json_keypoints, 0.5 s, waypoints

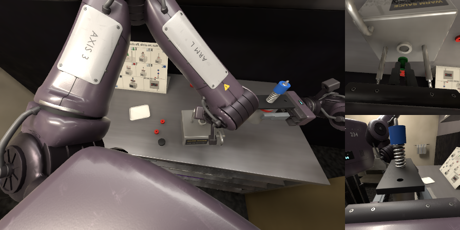R 490 -74 292, -55 83 -3, 83 55 0, 48. L 470 87 167, 53 23 -82, -40 92 0, 9. Base. Camera 119 37 607, 50 32 -81, 53 -85 0
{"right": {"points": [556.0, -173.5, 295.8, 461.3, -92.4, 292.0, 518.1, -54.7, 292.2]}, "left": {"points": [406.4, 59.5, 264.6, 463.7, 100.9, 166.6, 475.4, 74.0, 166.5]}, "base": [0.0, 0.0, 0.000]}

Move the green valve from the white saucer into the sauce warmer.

{"right": {"points": [556.1, -173.0, 296.4, 469.0, -86.9, 292.7, 510.5, -59.3, 292.7]}, "left": {"points": [406.9, 62.3, 260.0, 466.1, 99.3, 161.9, 474.1, 80.9, 161.9]}, "base": [0.1, 0.1, 0.000]}
